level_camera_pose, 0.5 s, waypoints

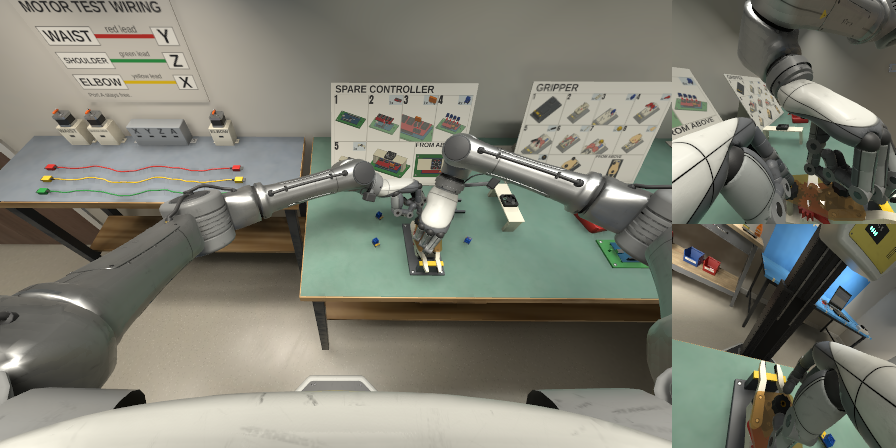R 240 612 369, -2 100 -4, -49 -5 -87, 15, tips 16 29 122, 18 73 124, 7 47 80, -11 44 71. L 224 599 442, 51 76 -39, -82 31 -48, 0, tips 23 -48 87, 18 -54 135, 7 -47 80, -11 -43 71. Base. Head 0 55. Camera 1530, 0 82 57, 100 0 0
R560653342498600496451495413015t500500500i500500500m500500500r500500500 L556650361551576461418531452000t500500500i500500500m500500500r500500500 B500500500 E500500

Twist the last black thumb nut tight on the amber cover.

R560654343497600497429495429007t500506499i500493499 L556652361551577461418530452000t500501500i497486502 E501500
